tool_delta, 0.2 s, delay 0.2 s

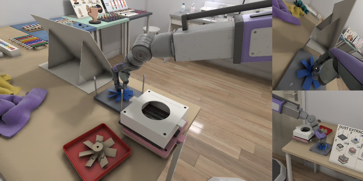R -49 398 576, 0 100 -2, -65 2 76, 17, tips 15 31 122, 24 63 123, 7 64 123, -8 28 65, -17 31 57. Base. Camera 1216, 3 58 81, 100 -5 0

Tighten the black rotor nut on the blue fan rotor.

R500501500498500600485t503519492i499490497m499489495r500501498l501500500 B500500500
